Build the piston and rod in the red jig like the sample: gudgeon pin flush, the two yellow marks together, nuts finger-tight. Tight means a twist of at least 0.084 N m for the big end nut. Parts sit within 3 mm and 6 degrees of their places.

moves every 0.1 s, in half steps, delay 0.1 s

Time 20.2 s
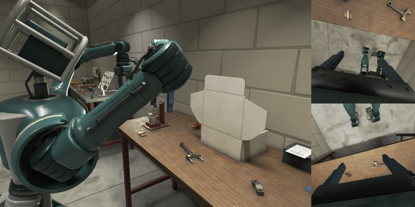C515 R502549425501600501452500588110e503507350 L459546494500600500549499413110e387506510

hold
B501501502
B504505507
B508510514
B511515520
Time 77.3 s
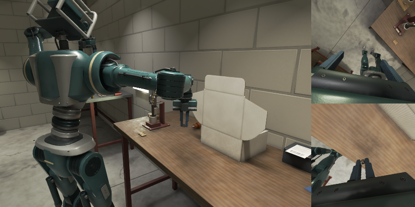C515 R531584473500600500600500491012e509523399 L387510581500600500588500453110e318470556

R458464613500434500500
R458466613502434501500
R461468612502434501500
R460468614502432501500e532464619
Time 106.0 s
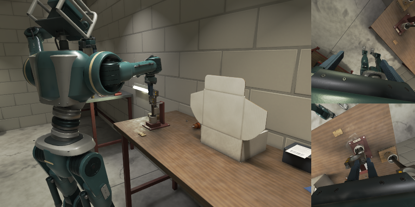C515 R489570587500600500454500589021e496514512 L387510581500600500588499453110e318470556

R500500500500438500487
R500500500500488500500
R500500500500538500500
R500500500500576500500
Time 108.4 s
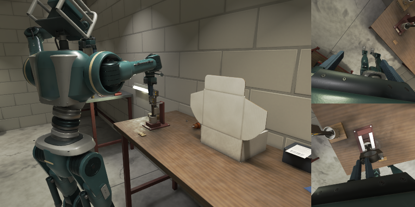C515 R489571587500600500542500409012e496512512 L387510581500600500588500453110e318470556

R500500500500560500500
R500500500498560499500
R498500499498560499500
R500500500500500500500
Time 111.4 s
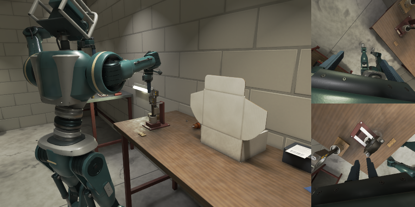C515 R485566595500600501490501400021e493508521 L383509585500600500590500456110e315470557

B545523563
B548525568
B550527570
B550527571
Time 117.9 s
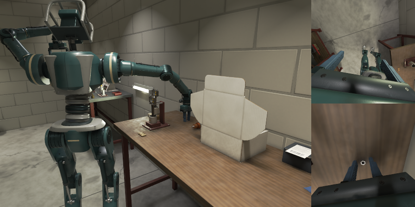C515 R558627603500600500578500563034e515530559 L320510620500600500600500503110e273470564

hold
hold
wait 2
R500498500
R500494500500500500474
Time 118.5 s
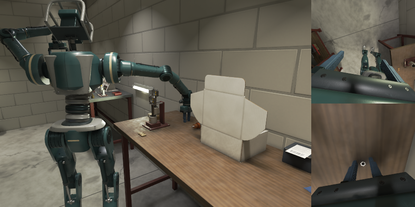C515 R558628603500600500578500563034e514530559 L320510620501600500600499503110e273470564

R500494500
R500496500
hold
hold
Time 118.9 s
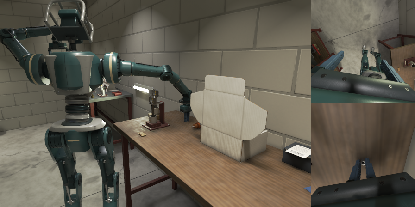C515 R557627604500600500578500563013e515530559 L320510620501600500600499503110e273470564

hold
R500496500
R500478500500498500495
R496456499500494500500
R480434493499474502500
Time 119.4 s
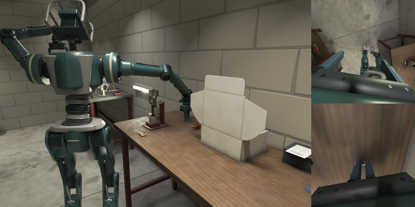C515 R558625604500600500577500563012e515528558 L320510621500600500600500503110e273470564

R464420484500452503500
R449412475500436503500
R438410473499426502500
R431410470499424502500e496498406 Le498500499
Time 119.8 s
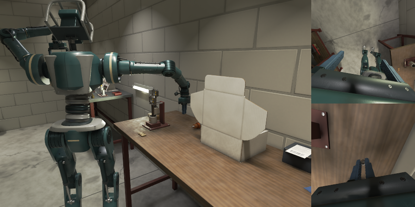C515 R551608600500600500553500585012e518521541 L320510620500600500600500503110e273470564

R426412469499428502500
R425416468500432503500
R423416467498434503500
R421420466498434503500
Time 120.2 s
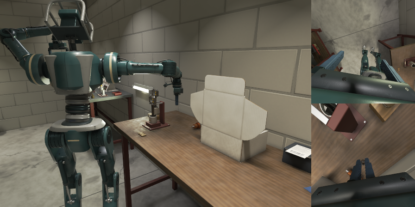C515 R535589594501600501501499600012e517520521 L320510620500600500600500503110e273470564

R420422464498432503500e487502453
R415424464498428503500e487508463
R414426462499424504500e488508469
R415432464500418503500e489504475
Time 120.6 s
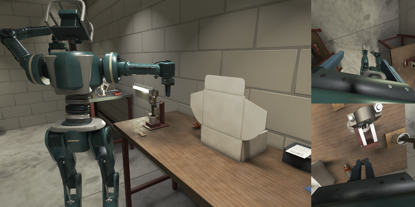C515 R518571586501600500452500588012e513521511 L320510620500600500600500503110e273470564

R418442463499412502500e492488477
R427468467498414503500
R440496474498422503500
R466520485498452503500
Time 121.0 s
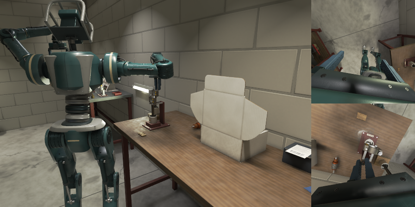C515 R501559578501600501409501542012e511520505 L320510620501600500600499503110e273470564

R486534495
R497526500499498502500
R500510500
hold
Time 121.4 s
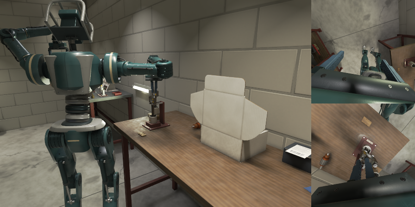C515 R496564576500600500402500522012e510520503 L320510620500600500600500503110e273470564

hold
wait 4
R501500498
hold
hold
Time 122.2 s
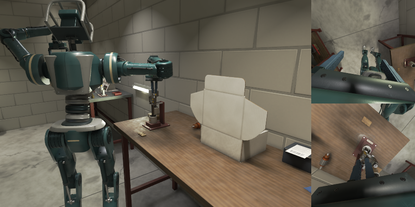C515 R497564576500600500402500522012e510519503 L320510620501600500600500503110e273470564

hold
R500502500
R500506500
R500510497
R498510496
R498510496
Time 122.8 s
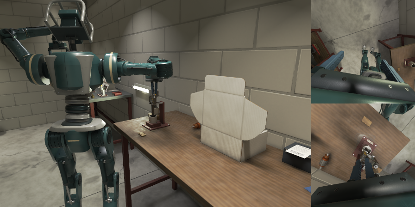C515 R497566576500600500402500522012e510519502 L320510620501600500600500503110e273470564

R500510497
R500508500
R502506501
R500506503
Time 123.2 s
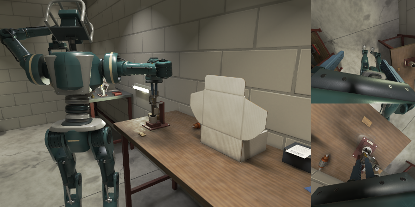C515 R496568575500600500402500522012e509519502 L320510620501600500600500503110e273470564

R500506503
R500506500
R500506500
R500508500e498508496
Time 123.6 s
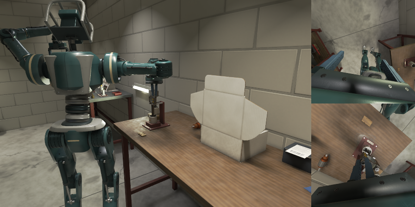C515 R497569576500600500402500522012e509519502 L320510620501600500600499503110e273470564

R500510500
R500508500
R500500500 L500500500
hold
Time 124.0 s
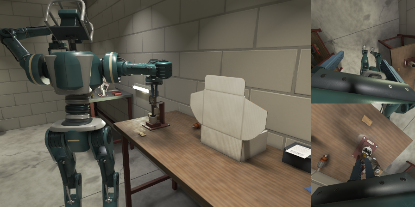C515 R497570575500600500402500522012e509520502 L320510620501600500600499503110e273470564

hold
hold
hold
hold
R500500497500522500500
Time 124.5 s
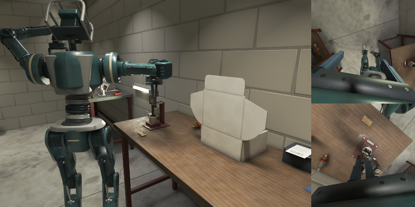C515 R497570576500600500402500522012e509520502 L320510620501600500600499503110e273470564

R500500497500550500500
R500502500500580500500e498500499
R500502500498600499500
R500502500498608499500e500500503
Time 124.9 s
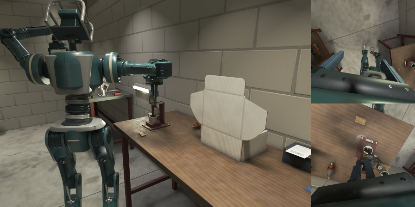C515 R496570575500600500416500555012e509519501 L320509620501600500600499503110e273470564

R500502500498610499500
R500502500498612499500e501498498
R500502500498612499500
R500502500498614499500e502500501
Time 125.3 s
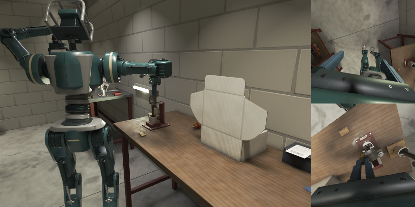C515 R496570576500600500484500599012e509519501 L320510620501600500600499503110e273470564

R501502498498612499500
R501502498498610499500e502500501
R501502498498612499500
R501500498498612499500e502500501
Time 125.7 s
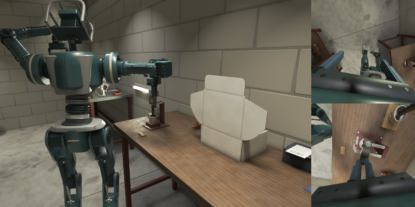C515 R496570576500600500564500577012e509519501 L320510621501600500600499503110e273470564

R501500498498612499500
R501500498498612499500e501500498
R501500498498612499500
R501500498498612499500e502502501
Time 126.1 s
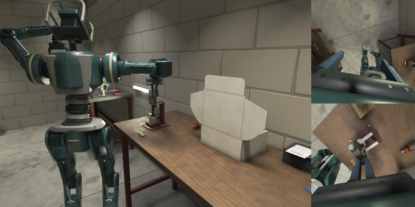C515 R497570576500600501600500503012e509518501 L320510621500600500600500503110e273470564

R501500498498612499500
R501500498498612499500e502502501
R500502497498612499500
R500502497498612499500
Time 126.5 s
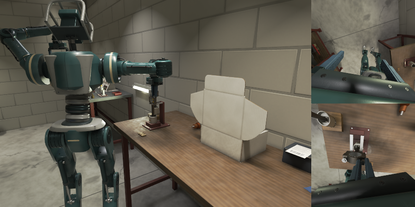C515 R497571576500600501569501427012e509518501 L320510621501600500600499503110e273470564

R500502497497612500500e501500498
R500502497497612500500
R500502497498612499500
R498502499498612499500e501498498
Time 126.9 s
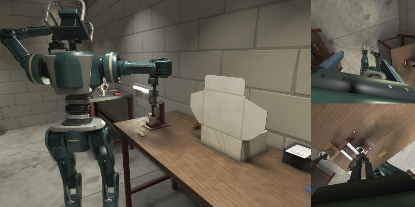C515 R497571576500600501491501400012e509518501 L320510621501600500600499503110e273470564

R498502499498608499500
R500502500497588500500
R500500500497564500500e503504500
R500500500500534500500
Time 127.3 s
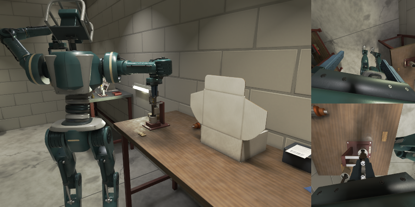C515 R497571575500600500424500435012e509516501 L320510620500600500600500503110e273470564

hold
R500500500500502500500
hold
hold
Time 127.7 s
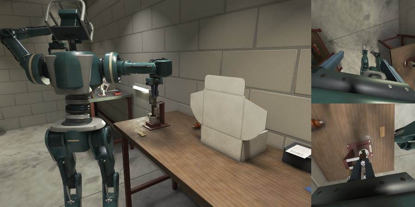C515 R497571575500600500415500447012e509517501 L320510620501600500600499503110e273470564

R500500500500474500510
R500498500500446500509
R499498502502420501500e500502500
R499500502502398501500
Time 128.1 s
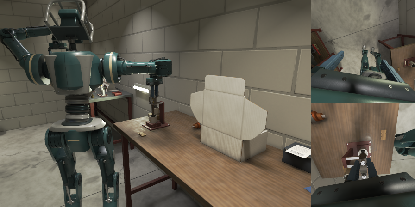C515 R497570575500600500427500432021e509517501 L320510620500600500600500503110e273470564

R500500500502388501500e500504500
R500500500500384500500
R500500500500384500500e502504501
R500500500502384501500
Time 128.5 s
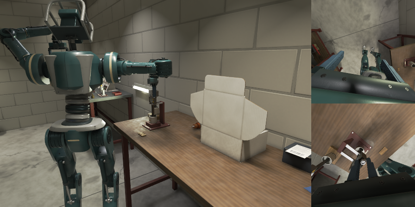C515 R497570575500600500499500400021e509517501 L320509620500600500600500503110e273470564

R500500500502386501500e500506500
R500500500502386501500
R500500500502386501500
R500500500500386500500e503504500
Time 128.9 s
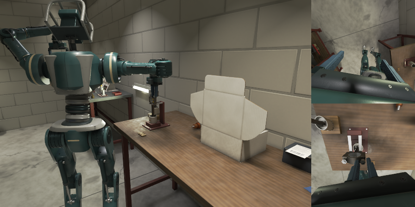C515 R497570576500600500577500436021e509518501 L320510620501600500600499503110e273470564

R500500500500386500500
R500500500502384501500e500504500
R500500500502384501500
R500498500502384501500e502502501
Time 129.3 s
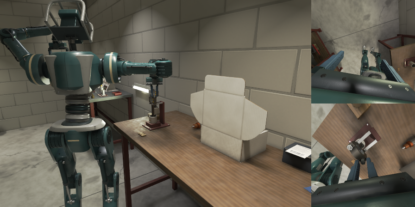C515 R497570575500600500599500517021e509519501 L320510620500600500600500503110e273470564

R500498500500384500500
R500500500500386500500e503502502
R500502500500386503500
R500500500500384503500e498508499
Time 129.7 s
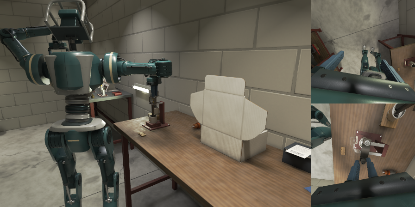C515 R497570575500600500551500586021e509519501 L320510620500600500600500503110e273470564

R500500500502386501500
R500500500502384501500
R500500500500386500500e500502500 Le499500502
R500500500500390500500
